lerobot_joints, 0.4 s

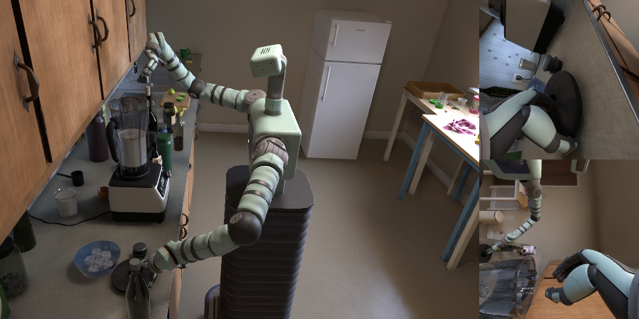R joints 77 44 -11 77 145 -100 -41, 498 -113 576, 47 60 -65, -49 79 37, 20, tips 12 23 105, 18 56 105, 3 56 105. L joints 30 78 -67 94 73 -13 -23, 437 414 17, 28 24 -93, -65 76 0, 49, tips 12 -8 105, 17 -69 105, 4 -71 105. Torso joints 413. Base. Camera 212 1310 1036, -7 -86 -50, -100 4 7
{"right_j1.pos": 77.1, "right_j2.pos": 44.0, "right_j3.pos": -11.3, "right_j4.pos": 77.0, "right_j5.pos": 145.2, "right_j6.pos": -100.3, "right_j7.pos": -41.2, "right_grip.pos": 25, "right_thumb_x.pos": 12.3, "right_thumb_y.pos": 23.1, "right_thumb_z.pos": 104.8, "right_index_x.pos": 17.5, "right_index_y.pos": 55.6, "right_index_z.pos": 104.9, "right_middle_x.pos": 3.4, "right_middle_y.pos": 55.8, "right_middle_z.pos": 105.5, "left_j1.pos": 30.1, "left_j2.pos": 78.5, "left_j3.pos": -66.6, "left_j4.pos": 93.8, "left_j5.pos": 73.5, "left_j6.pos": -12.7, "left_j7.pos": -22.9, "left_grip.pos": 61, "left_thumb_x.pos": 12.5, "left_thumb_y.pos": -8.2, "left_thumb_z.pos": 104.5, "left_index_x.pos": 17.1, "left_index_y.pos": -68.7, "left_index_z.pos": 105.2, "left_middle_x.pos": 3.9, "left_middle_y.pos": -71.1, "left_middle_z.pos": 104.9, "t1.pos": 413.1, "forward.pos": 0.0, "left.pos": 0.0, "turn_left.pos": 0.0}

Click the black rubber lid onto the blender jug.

{"right_j1.pos": 77.1, "right_j2.pos": 44.0, "right_j3.pos": -11.3, "right_j4.pos": 77.1, "right_j5.pos": 145.3, "right_j6.pos": -100.2, "right_j7.pos": -41.1, "right_grip.pos": 24, "right_thumb_x.pos": 12.5, "right_thumb_y.pos": 23.1, "right_thumb_z.pos": 104.8, "right_index_x.pos": 17.7, "right_index_y.pos": 56.2, "right_index_z.pos": 104.9, "right_middle_x.pos": 3.4, "right_middle_y.pos": 55.8, "right_middle_z.pos": 105.7, "left_j1.pos": 27.8, "left_j2.pos": 85.2, "left_j3.pos": -64.5, "left_j4.pos": 100.9, "left_j5.pos": 72.3, "left_j6.pos": -12.8, "left_j7.pos": -19.7, "left_grip.pos": 42, "left_thumb_x.pos": 16.6, "left_thumb_y.pos": -50.0, "left_thumb_z.pos": 90.5, "left_index_x.pos": 17.2, "left_index_y.pos": -39.8, "left_index_z.pos": 97.2, "left_middle_x.pos": 3.8, "left_middle_y.pos": -54.1, "left_middle_z.pos": 100.9, "t1.pos": 413.1, "forward.pos": 0.0, "left.pos": -0.1, "turn_left.pos": 0.0}
